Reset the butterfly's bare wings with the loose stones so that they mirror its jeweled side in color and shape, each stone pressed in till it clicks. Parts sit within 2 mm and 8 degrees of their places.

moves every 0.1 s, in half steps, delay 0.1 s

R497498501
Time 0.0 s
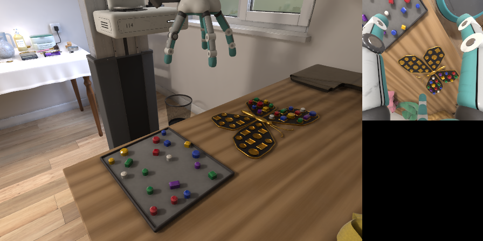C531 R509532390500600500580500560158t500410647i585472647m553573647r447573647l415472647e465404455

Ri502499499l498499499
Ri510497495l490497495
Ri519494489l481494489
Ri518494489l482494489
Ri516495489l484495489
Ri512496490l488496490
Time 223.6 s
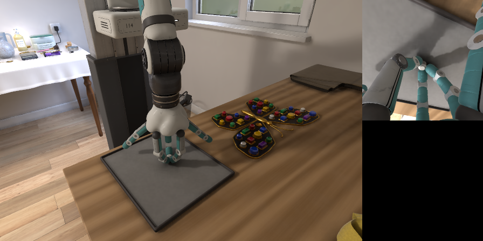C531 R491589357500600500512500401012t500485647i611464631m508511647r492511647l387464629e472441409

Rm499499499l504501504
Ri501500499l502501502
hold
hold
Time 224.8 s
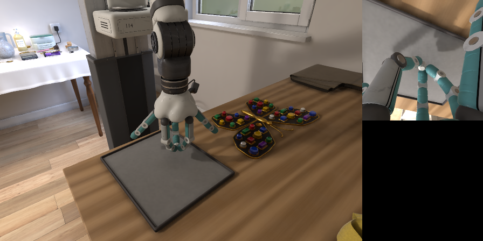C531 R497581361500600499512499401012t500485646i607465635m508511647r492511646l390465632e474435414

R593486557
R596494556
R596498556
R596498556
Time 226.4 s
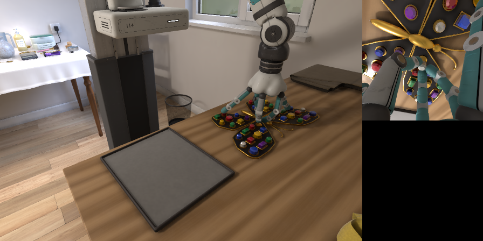C531 R561585397500600500512500401012t500485646i607465635m508511647r491511647l390465632e509442435

hold
hold
hold
R496496498
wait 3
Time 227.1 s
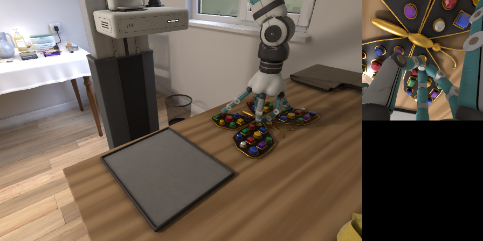C531 R561585397500600500512500401012t500485646i607465635m508511647r491511647l390465632e509442435

R497506501
R497514501
R497516501
R497512501
R497508501
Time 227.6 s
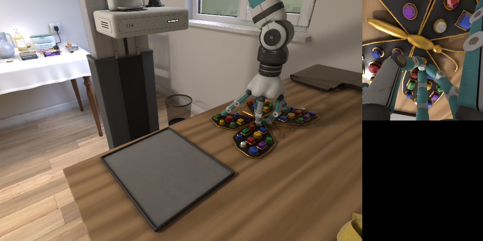C531 R561587397500600500512500401012t500485646i607465635m508511647r491511647l390465632e510444434

R497504501
R497502501t500501500m500498500r502499499
hold
hold
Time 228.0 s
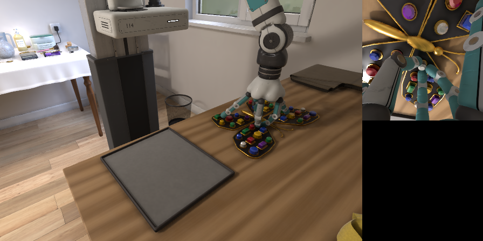C531 R561589397500600500512500401012t500485646i607465635m508511647r492511647l390465632e510445434

hold
Ri502499498m500499499r500499499
Rt500501500i501500499m500500499r500499500
Rt500499500i501500500m500501500r500501500
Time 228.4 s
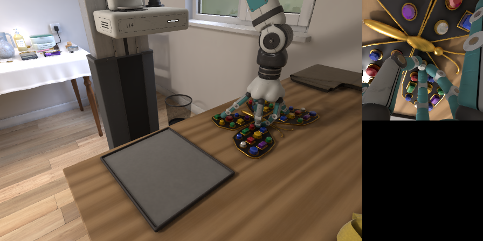C531 R561589397500600500512500401012t500485647i607465635m509510647r492511646l390465632e510445434

Rr500501500
Rt500499500m501501500r499501500
Rt500498500i501500500m501501500r499501500
Rt500497500i498500502m502503500r498503500
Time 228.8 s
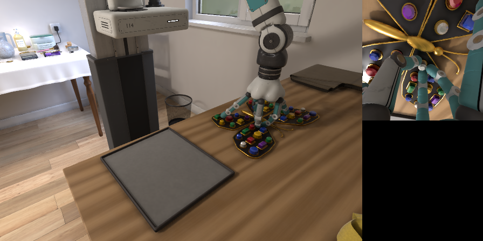C531 R561589397500600500512500401014t500484647i606466635m509511647r492512646l390465632e510445434

Ri501499499m502504500r498503500l499500499
Rt500499500i504499497l498499498
Ri506498495m501502500
R497496501l497499497
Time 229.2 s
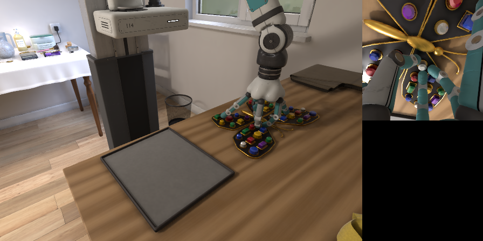C531 R561589397500600500512500401020t500481647i607465634m511515647r490515646l391465633e510445434

R497484501i503499497l497499497
R497474501t500502500m499498500r500499500
R497474501t500505500m497496500r502496500
R497484503t500505500
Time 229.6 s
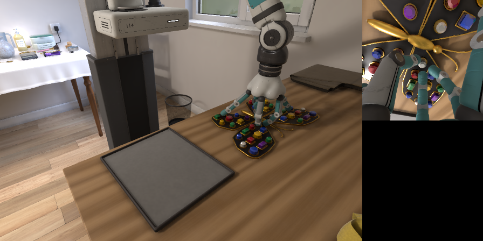C531 R561586397500600500512500401021t500482647i612464630m511515647r490515646l390464632e510443435

Rt500506500m496496500r503496500
Rt500506500m496495500r503496500
Rt500506500r503496500
R497500501t500506500m496495500r503496500
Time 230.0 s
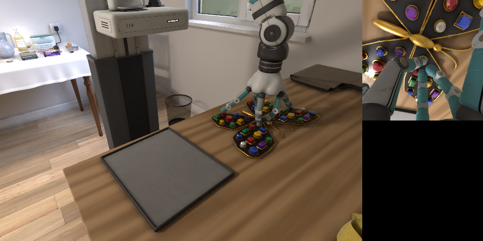C531 R560585397500600500512500401009t500489647i612464630m508511647r492511647l390464632e509442435

Rt500506500m495494502r504496500
R498502499m495494501r505495501
R498504499t500502499r505495501
R497508501t500507496i499500501m492491495r505494495l499499499
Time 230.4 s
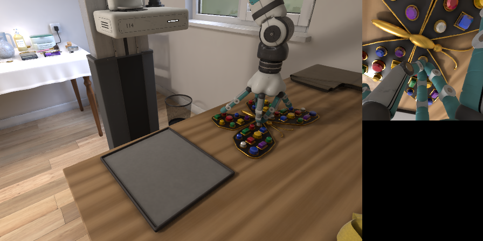C531 R561585397500600500512500401001t500495648i612464630m506507652r493508649l390464631e509442435

R497512501i494502505l502500502
R497518501t500509495m492493495r506496493
R497524503r506496495
R495528502i497501502m493492495
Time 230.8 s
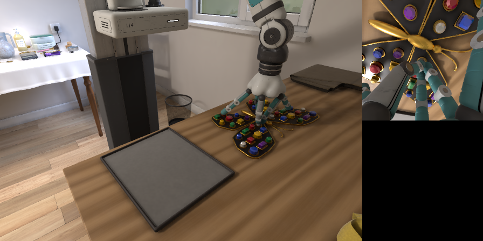C531 R561586397500600500512500401000t500495647i608465633m505505651r493506648l391464632e510444435

Ri499500501
R496528500
hold
hold
R496504500t500504498i501500499m494494496r505497497l499500499
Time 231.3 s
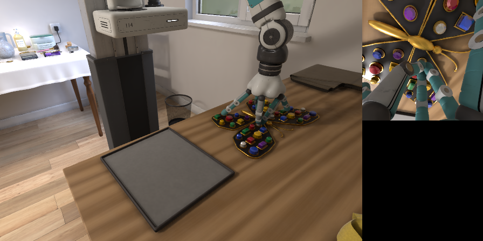C531 R561587397501600500512500401000t500496647i606465635m505506651r493506648l391464633e510444435

R496478500t500492500i503499497m501503499r498505499l498500498
R495458502t500484500i506498495m508513498r492514500l496499496
R495444502t500476500i506498495m510515497r491515501
R492442503m511517499r491514500
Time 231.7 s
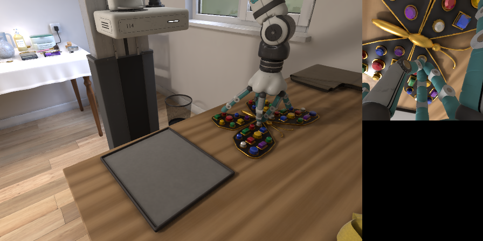C531 R561583397500600500512500401006t500490647i609465633m506507650r491510647l390464632e508441436

R494440504t500488500m508512498
R491428505
R488416508
R484410511
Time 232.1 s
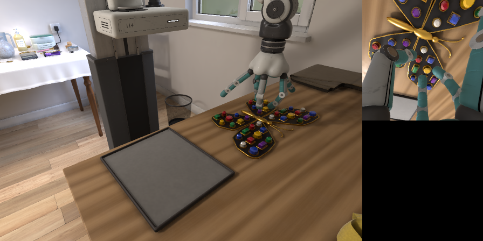C531 R560569398500600500512500401042t500470647i613463629m517523647r483523647l388464629e503432439

R481410513
R477414518
R470422524
R458448532
